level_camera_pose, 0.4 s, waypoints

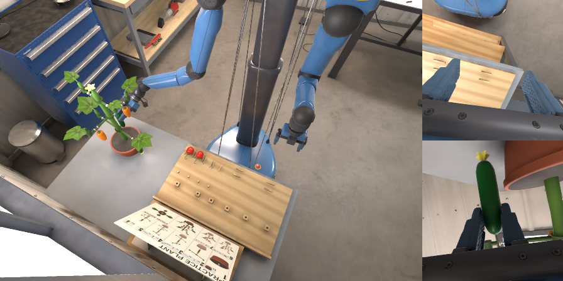R -517 1042 738, -64 47 -61, 68 -3 -73, 28. L 326 934 501, 0 100 0, 93 0 -36, 94. Base. Camera 1158, -2 87 49, 100 2 0
R371761435436547439568497427028 L581733375500600500593500464094 B500500500

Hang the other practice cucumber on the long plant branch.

R361763423435547440567498426000 L582734375499600500594500465094
